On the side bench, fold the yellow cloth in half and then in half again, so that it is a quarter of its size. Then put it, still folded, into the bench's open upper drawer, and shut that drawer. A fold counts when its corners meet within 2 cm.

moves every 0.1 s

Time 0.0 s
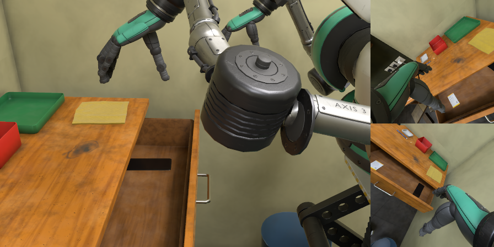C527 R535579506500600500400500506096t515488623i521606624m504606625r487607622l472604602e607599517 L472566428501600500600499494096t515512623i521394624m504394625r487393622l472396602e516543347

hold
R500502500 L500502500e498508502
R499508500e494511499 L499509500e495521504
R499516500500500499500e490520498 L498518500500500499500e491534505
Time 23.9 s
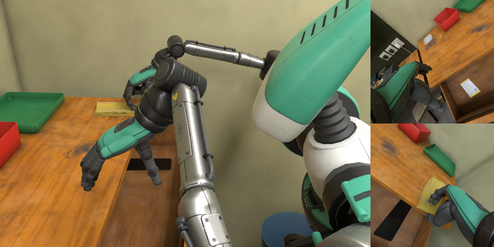C527 R462625522491600500400491499030t515524625i524569626m506570626r490540566l478540559e573599531 L470601388501600500600499494096t515512623i521394624m504394625r487393622l472396602e511584309

R505504500500501516500
R505504499500501516500i500500499m500500499
R505504499500500517500e527520498
R504505500500500517500m500499499e526519496
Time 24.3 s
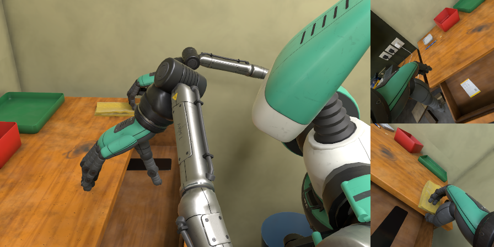C527 R462627522471596500404471499030t515524625i524569625m506570625r490540566l478540559e584608531 L470601388501600500600499494096t515512623i521394624m504394625r487393622l472396602e511584309

R504504500499500517500e526518495
R504503500499500517500e523518494
R504504500500500517500e522520492
R504504499500500517500m500499501e520518492
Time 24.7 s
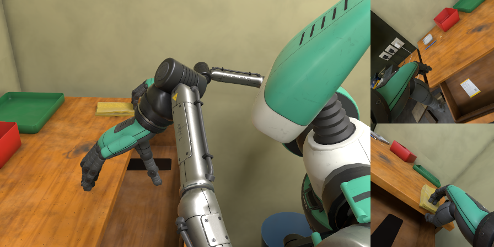C527 R463629522446584500416446499030t515524625i524570625m506570625r490540566l478540559e593617528 L470601388501600500600499494096t515512623i521394624m504394625r487393622l472396602e511584309

R504503499499500517500
R504506500499500515500
R501501499500500511500
R501501499500500504500
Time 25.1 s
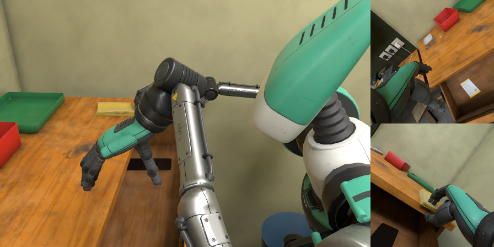C527 R464629522429571500429429499030t515524625i524569625m506569626r490540566l478540559e599623525 L470601388501600500600499494096t515512623i521394624m504394625r487393622l472396602e511584309

hold
Rm500500499
Rt500504500i500499501m500496500
R501499500t500506500i500497501m500494500
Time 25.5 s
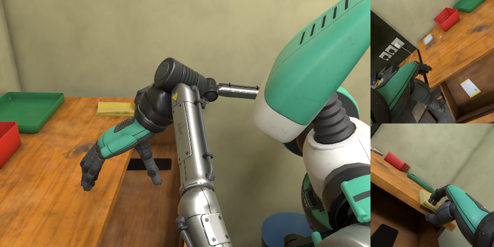C527 R464630522429571500429429499027t515527625i524569626m506568626r490540566l478540559e599623525 L470601388501600500600499494096t515512623i521394624m504394625r487393622l472396602e511584309

Ri500496500
R502498500t500505500i500494500m500493500
R502498500t500505500i500494500m500493499
R502498500t500505500i500494500m500493499
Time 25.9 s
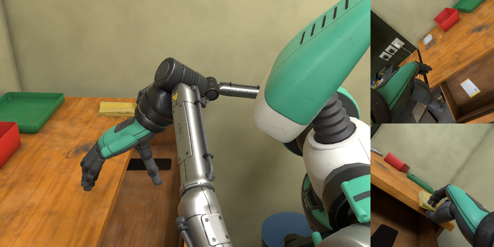C527 R465629522429571500429429499015t515533625i524563626m507562626r490540566l478540559e600623525 L470601388501600500600499494096t515512623i521394624m504394625r487393622l472396602e511584309

R502499500t500505500i500493500m500493499
R503499500t500500499i500493499m500493499
R503498500i500492499m500493499
R502498500i500493499m500493499
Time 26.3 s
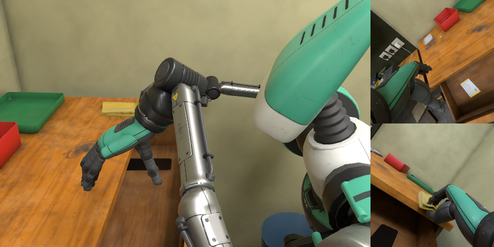C527 R466628522429571500430429499008t515533624i524556626m507556626r490540566l478540559e601623525 L470601388501600500600499494096t515512623i521394624m504394625r487393622l472396602e511584309

R502499500t500499500i499494499m499493499
R502499500t500499500i499494499m499493499
Ri499494499m500492499
Ri500494499
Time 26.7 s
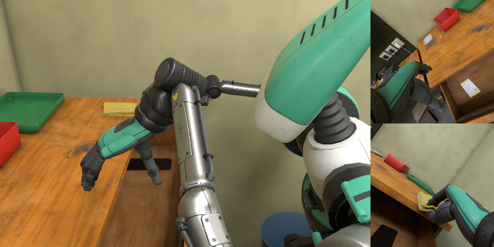C527 R466627522429570500430429499006t515531624i524551626m507551627r490540566l478540559e601623525 L470601388501600500600499494096t515512623i521394624m504394625r487393622l472396602e511584309

R500501500500500499500t500505499i499498499m499496497
R499498500500500492500t501511498i498496498m499494496r500500498l501500499
R497495500500500485500t501515497i498495498m499492496r500500497l501500497
R495493500500500481500t501514496i499495498m499492496
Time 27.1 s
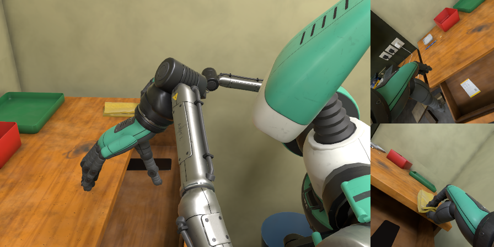C527 R466626522440580500420440499002t515532625i523549625m507550626r490540564l479540557e599619526 L470601388501600500600499494096t515512623i521394624m504394625r487393622l472396602e511585309

R495491500500500481500t501515496i499495498r500500497l501500498
R496491500500500481500i498495498m498492496r500500497l500500498
R495492499501500481500r500500497l500500498
R494492499501500481500r500500497l500500498
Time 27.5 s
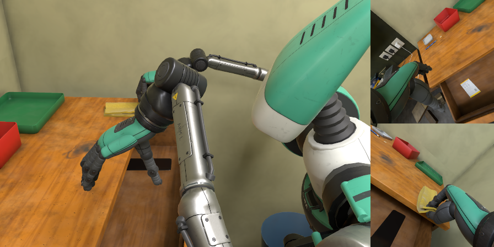C527 R464623522464593500407464499002t514532625i523548625m506549626r491540561l479540554e588611530 L470601388501600500600499494096t515512623i521394624m504394625r487393622l472396602e511584309

R493492500500501482500i499495498r500500497l500501498
R493494500500501482500l500501498
R492495500500501481500r500501498l500501498
R492496500500500481500
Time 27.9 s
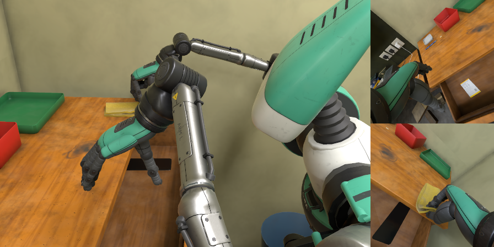C527 R462621522491600500400491501002t514531625i523547624m505548626r491540558l479541552e574600531 L470601388501600500600499494096t515512623i521394624m504394625r487393622l472396602e511584309

R491497500500500481500r499501499l500501499
R491497501500501482500r499501499
R492497500501501484500m500493497
R495498500501500490500r500501499
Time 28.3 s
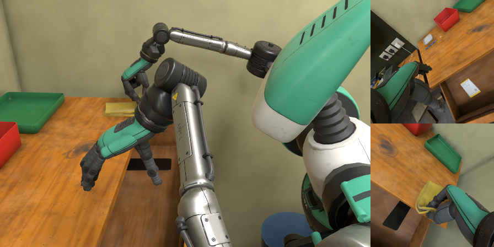C527 R460620522515599500401515502001t514530625i523546624m506548626r490541557l478542551e560589528 L470601388501600500600499494096t515512623i521394624m504394625r487393622l472396602e511584309

R498499500500500495500t502517495r500502499
Rt502518495
hold
hold
R490499500500500495500
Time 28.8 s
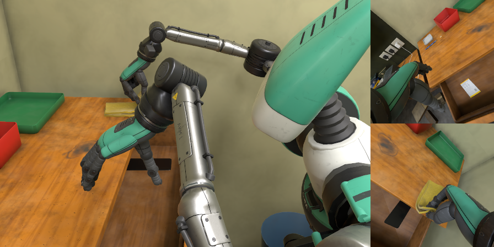C527 R460620522518598500402518502001t514530625i523546624m506547626r490543556l478542551e557588527 L470601388501600500600499494096t515512623i521394624m504394625r487393622l472396602e511584309

R479498500500499489500
R473498499500499488500
R474499499500500491500
R476499499
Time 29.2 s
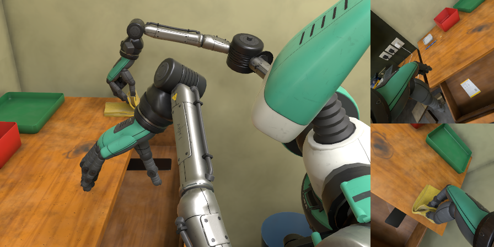C527 R450619522532595499405532501001t514530625i523546624m506547626r490543556l478542551e540581518 L470601388501600500600499494096t515512623i521394624m504394625r487393622l472396602e511585309

R478499500500501501500
R478499501500501504500
R479500501501501504500
R480501500501501505500
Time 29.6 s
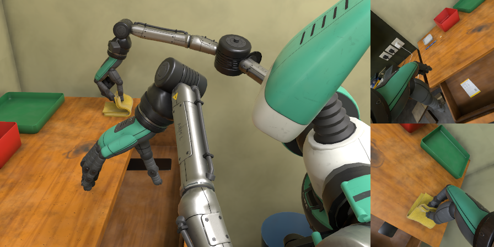C527 R441618522529596499404529502001t514530625i523546624m506547626r490543556l478542551e531581511 L470601388501600500600499494096t515512623i521394624m504394625r487393622l472396602e511584309

R483502500500501506500
R491504501500501508500
R499507500501501509500
R502505500500500507500
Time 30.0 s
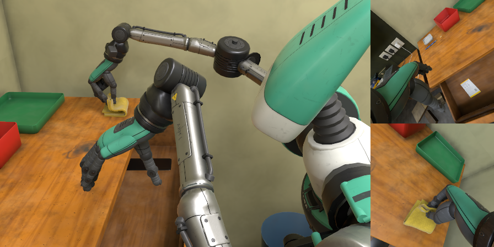C527 R436621522520598500402520504001t514531625i523546624m506548626r490543556l478542551e533582513 L470601388501600500600499494096t515512623i521394624m504394625r487393622l472396602e511585309

R501501500500500503500
hold
hold
hold
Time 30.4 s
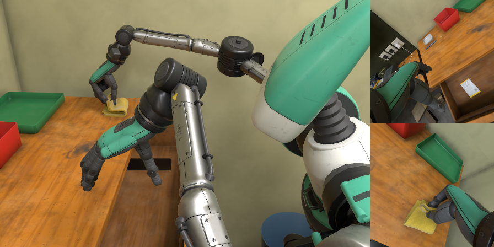C527 R436621522517599500402517504001t514531625i523546624m506548626r490543556l478542551e534582514 L470601388501600500600499494096t515512623i521394624m504394625r487393622l472396602e511585309

R499499500
R498499500t502514496i500500499m500498498r500499501l500500501
R497499500t501502498i502513503m501512500r500499502l501499504
R497498500t501491499i502523502m500520500r500497506l501498507
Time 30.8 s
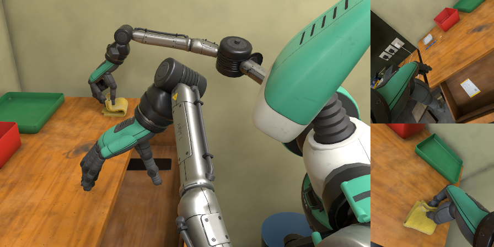C527 R435621522517599500402517504007t515532624i524552626m507555626r490542558l479541554e533582513 L470601388501600500600499494096t515512623i521394624m504394625r487393622l472396602e511585309

R497498500t500488500i502527502m499522500r500499505l500499504
R497498500t500488501i499518499m499516500r500499504
R497498500t500495500i499508498l500500502
R497497500500501501500r500500502l500500502
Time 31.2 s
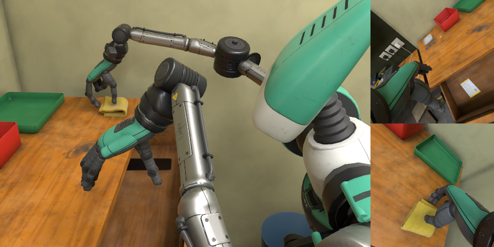C527 R434620522517599500402517504039t515519625i524574626m506574626r490540563l478540557e532582512 L470601388501600500600499494096t515512623i521394624m504394625r487393622l472396602e511584309

R498490500500506504500r500500502
R500482500501511508500r500500502l500499501e514497511
R501482499501514508500r500500502
R502487499501516505500l501499501
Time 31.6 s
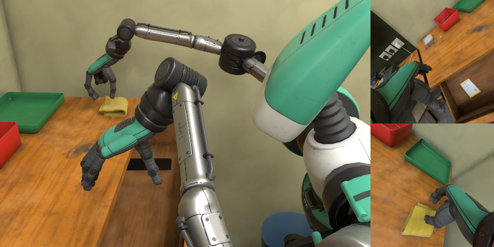C527 R433614522507600498402508520040t515519624i524574625m506575626r490540566l478539559e536581514 L470601388501600500600499494096t515512623i521394624m504394625r487393622l472396602e511584309

R503491499501517502500
R504492498501518501500
R506493497501518500500
R507494496501518500500
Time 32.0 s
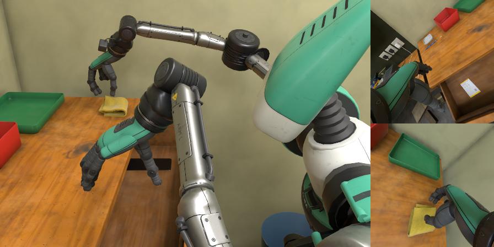C527 R435611521505600498411505545040t515519624i524574625m506575626r490540566l479539560e538578515 L470601388501600500600499494096t515512623i521394624m504394625r487393622l472396602e511584309

R506495497501518500500
R506497498501518500500
R506497497501518500500
R506497497501518500500
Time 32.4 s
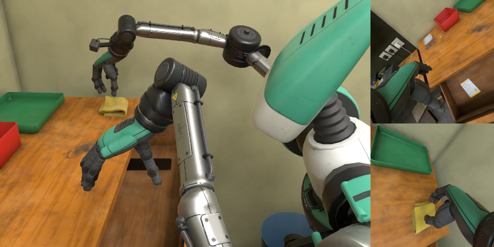C527 R437610520503600498426504567040t515519624i524574625m506575626r490540566l479539560e539575514 L470601388501600500600499494096t515512623i521394624m504394625r487393622l472396602e511584309

R505496498501517500500
R505497498501517500500
R506497498501518500500
R506496497501518500500
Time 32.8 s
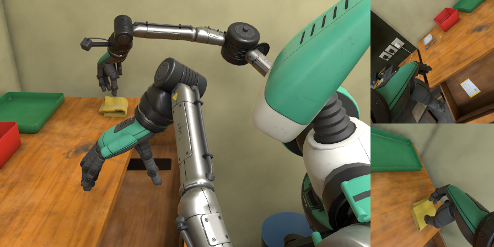C527 R439608519502600498446502584040t515519624i524574625m506575626r490540566l479539560e537572511 L470601388501600500600499494096t515512623i521394624m504394625r487393622l472396602e511584309

R506496497501518500500
R505497497501518500500
R505497498501518500500
R505497498501517500500
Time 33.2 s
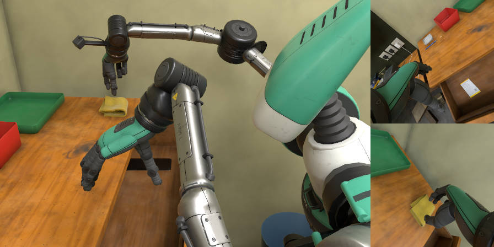C527 R442607518500600499470501595040t515519624i524574625m506575626r490540566l479539560e534570507 L470601388501600500600499494096t515512623i521394624m504394625r487393622l472396602e511584309

R506497498501517500500e490500492
R506497498501518500500
R505497498501517500500
R505497497501515500500
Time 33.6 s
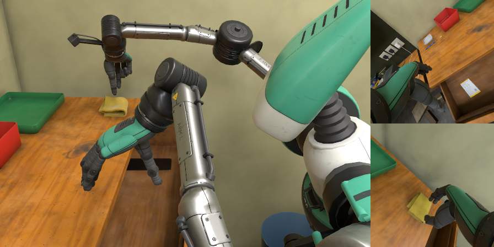C527 R444606517499600500494500600040t515519624i524574625m506575626r490540566l479539560e531570504 L470601388501600500600499494096t515512623i521394624m504394625r487393622l472396602e511584309

R503498498500510499500
R502499500500505499500
hold
hold
hold
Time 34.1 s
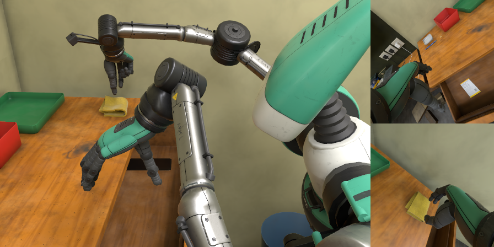C527 R444605517500600500502500600040t515519624i524574625m506575626r490540566l479539560e529569502 L470601388501600500600499494096t515512623i521394624m504394625r487393622l472396602e511584309

R495506499501493501500
R490513498502486501500
R488516499502483501500
R487516499502482501500
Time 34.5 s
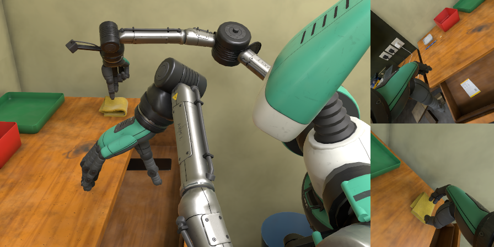C527 R441610517499600503485497599040t515519624i524574625m506575626r490540566l479539560e530571504 L470601388501600500600499494096t515512623i521394624m504394625r487393622l472396602e511584309

R487516499502482501500
R488515499503483502500
R489515499503484502500
R489514499502485501500
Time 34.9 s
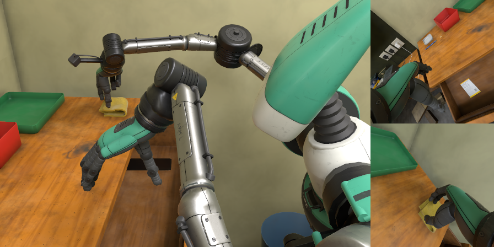C527 R435617517497600506461493592040t515519624i524574625m506575626r490540566l479539560e531573507 L470601388501600500600499494096t515512623i521394624m504394625r487393622l472396602e511584309

R493509500501490501500
R497503500
R500499500500499501500
hold
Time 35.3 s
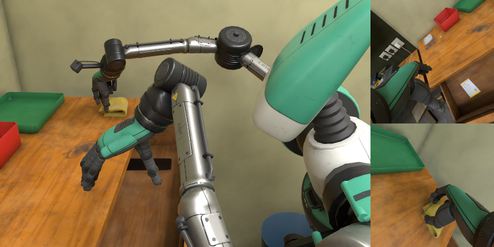C527 R433619517496600507453492588040t515519624i524574625m506575626r490540566l479539560e532574508 L470601388501600500600499494096t515512623i521394624m504394625r487393622l472396602e511584309

hold
R500500500
R500501500
R500506500
R500511499
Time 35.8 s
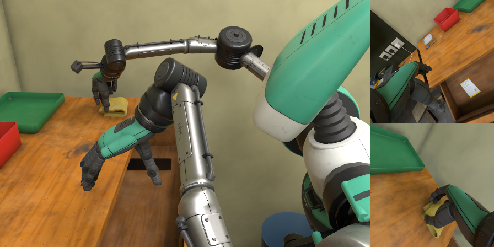C527 R433620517496600507453492588040t515519624i524574625m506575626r490540566l479539560e532575508 L470601388501600500600499494096t515512623i521394624m504394625r487393622l472396602e511584309

R500515500
R500514500
R500510500
R501507500
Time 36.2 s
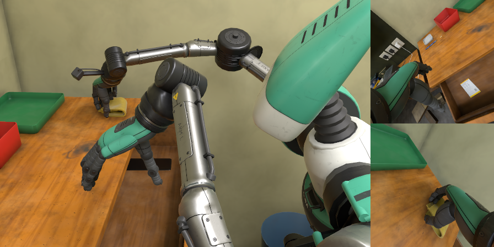C527 R433624516495600508453491588040t515519624i524574625m506575625r490540566l479539560e532576509 L470601388501600500600499494096t515512623i521394624m504394625r487393622l472396602e511584309

hold
Rm501499501
Rt500503500i500498500m500498501
Rt500505500i500495500m500496500
hold
